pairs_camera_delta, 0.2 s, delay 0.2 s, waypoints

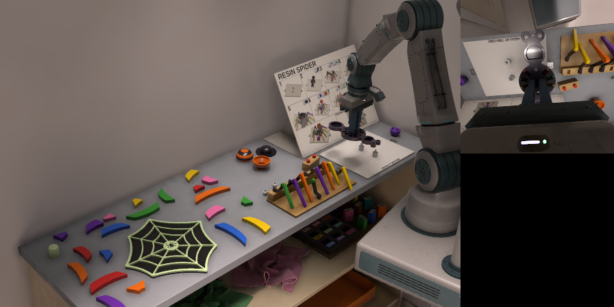R 399 -82 2099, -1 87 50, -74 33 -58, 9. Base. Camera 1108, 0 -87 -50

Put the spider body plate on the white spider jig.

position x=+66 y=-9 z=+61 rotation rx=-0.4 ry=+0.1 rz=-0.1 grip=-9
